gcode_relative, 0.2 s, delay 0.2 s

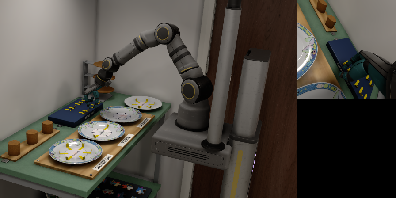R 549 -35 62, -15 -4 -99, 93 32 -15, 5, tips 12 27 105, 13 52 106, 6 37 62. Base. Camera -234 1490 731, 30 -89 -34, -94 -34 8

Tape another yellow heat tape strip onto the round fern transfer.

G91 G1 X2.0 Y-0.6 Z-11.8 A0.0 B-0.2 C-0.7 S5.4
